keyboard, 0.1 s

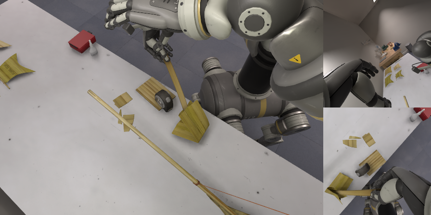R 18 512 455, 68 56 -47, -38 82 42, 0, tips 13 34 104, 18 43 105, 3 42 105, -10 38 102, -23 40 92. L -36 260 292, -41 89 20, 80 45 -39, 66, tips 12 0 104, 18 -79 105, 4 -78 106, -11 -79 102, -23 -80 90. Camera 1466, 1 87 49, 100 -1 0

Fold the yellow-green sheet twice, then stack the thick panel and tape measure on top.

R> d2 r3 s3 i2 j1
